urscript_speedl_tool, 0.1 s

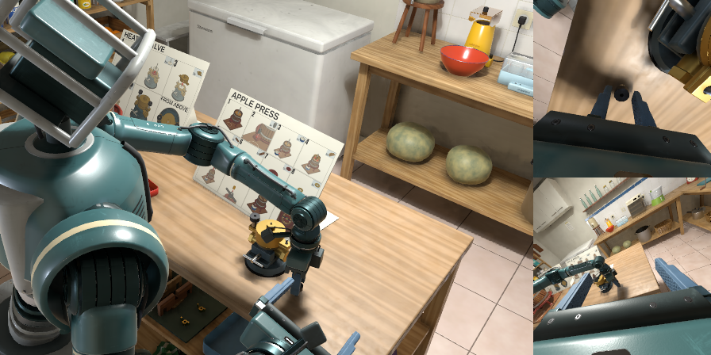R 120 592 544, 52 18 83, 78 28 -55, 110. L 144 913 927, 0 100 0, 35 0 94, 36. Base. Camera 949, 4 55 83, 100 -8 0

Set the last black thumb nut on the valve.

speedl(in_tool([0.000, 0.000, 0.000, 0.00, 0.00, 0.00]), a=5) # right
rq_move(0) # right
speedl(in_tool([0.000, 0.000, 0.000, 0.00, 0.00, 0.00]), a=5) # left
rq_move(171) # left
set_base([0.000, 0.000, 0.00])
